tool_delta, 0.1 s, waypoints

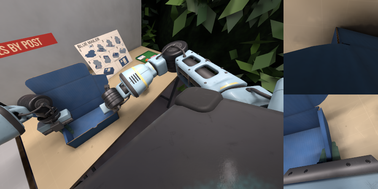R -184 483 325, -32 87 37, 76 0 65, 9. L -368 489 179, 12 98 -15, 76 1 65, 9. Base. Head -40 48. Camera 508, 0 74 67, 100 0 0

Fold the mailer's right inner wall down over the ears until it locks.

R501499500501503500491 L499501502501497501491 B500500500 E500500
